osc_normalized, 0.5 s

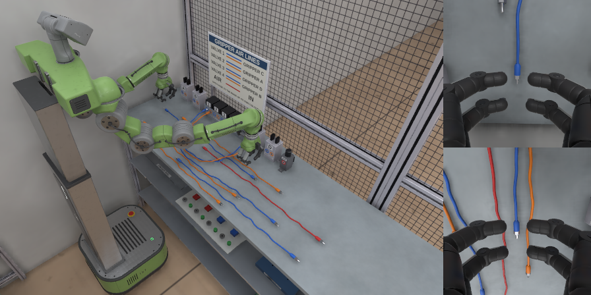R 552 -519 100, 0 0 -100, 100 0 0, 22, tips 18 -19 131, 18 19 131, -18 19 131, -18 -19 131. L 549 172 95, 0 -1 -100, -100 0 0, 22, tips 18 19 131, 18 -19 130, -18 -19 131, -18 19 130. Base. Camera -296 -1262 1217, 49 55 -68, 75 -66 1

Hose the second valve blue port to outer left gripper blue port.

[0.002, -0.024, -0.014, 0.005, 0.001, 0.000, 0.65, 0.000, 0.000, 0.000, 0.000, 0.000, 0.000, 0.000, 0.000, 0.000, 0.000, 0.000, 0.000, 0.002, -0.024, 0.003, 0.004, 0.000, 0.000, 0.65, 0.000, 0.000, 0.000, 0.000, 0.000, 0.000, 0.000, 0.000, 0.000, 0.000, 0.000, 0.000, 0.002, 0.003, 0.000]
